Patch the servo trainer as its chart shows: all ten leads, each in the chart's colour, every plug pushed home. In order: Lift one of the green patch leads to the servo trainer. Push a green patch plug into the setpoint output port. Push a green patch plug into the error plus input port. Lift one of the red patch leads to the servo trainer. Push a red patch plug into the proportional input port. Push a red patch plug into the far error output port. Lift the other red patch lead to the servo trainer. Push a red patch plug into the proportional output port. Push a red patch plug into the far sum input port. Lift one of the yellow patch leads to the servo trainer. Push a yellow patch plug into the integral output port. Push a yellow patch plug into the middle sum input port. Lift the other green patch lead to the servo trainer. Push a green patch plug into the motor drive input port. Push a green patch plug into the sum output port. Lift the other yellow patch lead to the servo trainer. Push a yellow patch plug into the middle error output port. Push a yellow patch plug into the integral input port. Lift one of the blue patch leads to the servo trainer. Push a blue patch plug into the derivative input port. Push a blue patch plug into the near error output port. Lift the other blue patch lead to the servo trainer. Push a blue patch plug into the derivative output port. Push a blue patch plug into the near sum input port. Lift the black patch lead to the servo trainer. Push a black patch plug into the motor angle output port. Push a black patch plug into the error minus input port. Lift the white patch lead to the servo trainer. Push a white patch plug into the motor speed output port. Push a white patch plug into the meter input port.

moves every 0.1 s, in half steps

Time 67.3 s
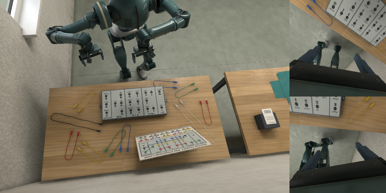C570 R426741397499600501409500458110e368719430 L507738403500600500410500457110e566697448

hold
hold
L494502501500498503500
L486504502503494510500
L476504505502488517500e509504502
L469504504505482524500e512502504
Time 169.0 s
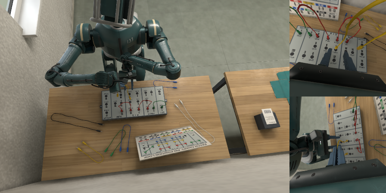C570 R479730350539589525518520404003e388708352 L484766357506577437400501491038e548706364

R518508473 L500562483496494502500
R512504481500504500500 L501538486
R507502490 L502518491
L501504496
hold
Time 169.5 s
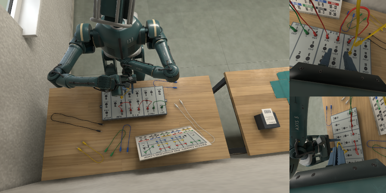C570 R481731346539589525516520403003e391708351 L484774355507576436401500489038e547712363

hold
hold
hold
hold
hold
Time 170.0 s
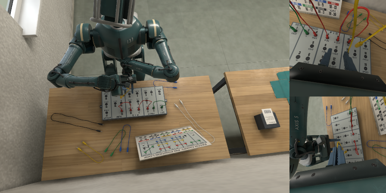C570 R481731346539589525516520403003e391709351 L484773355507577436401500489038e547712363

hold
hold
hold
hold
hold
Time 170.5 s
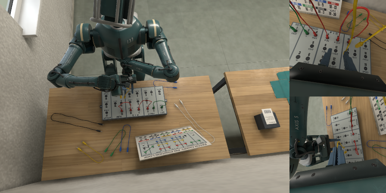C570 R481731346539589524516520403003e391709351 L484773355507577436401500489038e547712363

hold
hold
hold
hold
hold
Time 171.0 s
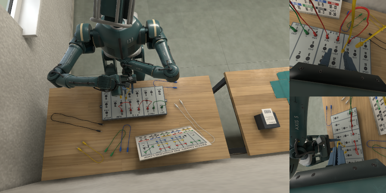C570 R481731346539589524516520403003e391709351 L484773355507577436401500489038e547712363

hold
hold
hold
hold
hold
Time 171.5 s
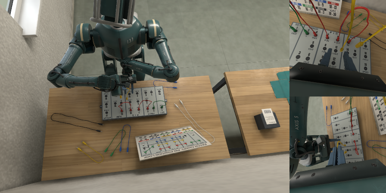C570 R481731346539589524516520403003e391709351 L484773355507577436401500489038e547712363

hold
hold
hold
hold
hold
